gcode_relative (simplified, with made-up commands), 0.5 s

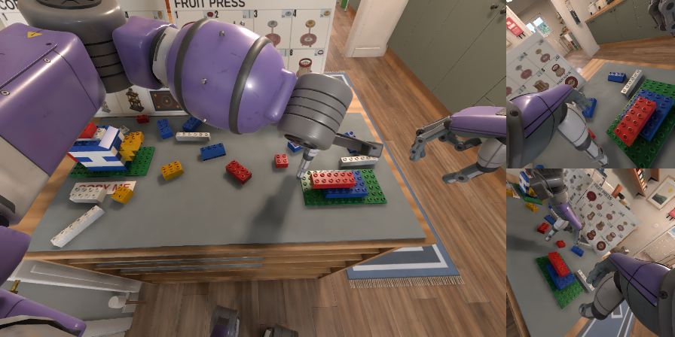R 439 -236 156, 0 0 -100, 72 70 0, 41, tips 15 19 124, 24 75 125, 7 75 125, -10 41 66. L 459 -21 89, 1 0 -100, -100 6 -1, 93, tips 15 7 124, 24 -100 126, 7 -101 125, -10 -40 66. Base. Head 15 55. Camera 159 19 435, 55 15 -82, 26 -96 0

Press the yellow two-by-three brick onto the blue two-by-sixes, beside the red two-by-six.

T1 G91 G1 X-15.6 Y130.7 Z-10.9 A0.0 B0.0 C0.0 S41.7
T2 G91 G1 X17.2 Y126.4 Z3.7 A-0.1 B0.3 C-29.1 S93.4
